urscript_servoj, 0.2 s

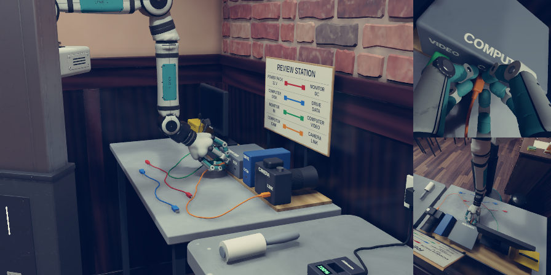R joints 53 78 102 5 -52 111, 406 -481 54, 42 -67 -61, -91 -31 -29, 25, tips 0 -22 145, 14 -5 142, 11 15 144, -9 18 144, -19 -10 144. Torso joints 872. Base. Camera -1181 -823 550, 94 24 -24, 25 -97 -1
servoj([0.9195, 1.3682, 1.7719, 0.0863, -0.9156, 1.9429])
rq_move(215)
set_thumb([0.000, -0.022, 0.145])
set_index([0.014, -0.005, 0.142])
set_middle([0.011, 0.015, 0.144])
set_ring([-0.009, 0.018, 0.144])
set_little([-0.019, -0.010, 0.144])
set_torso([0.872])
set_base([0.000, 0.000, 0.0000])

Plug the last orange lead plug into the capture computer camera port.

servoj([0.9180, 1.3708, 1.7746, 0.0897, -0.9269, 1.9398])
rq_move(178)
set_thumb([0.000, -0.030, 0.147])
set_index([0.032, -0.010, 0.147])
set_middle([0.018, 0.024, 0.147])
set_ring([-0.021, 0.027, 0.147])
set_little([-0.034, -0.010, 0.147])
set_base([0.000, 0.000, 0.0004])
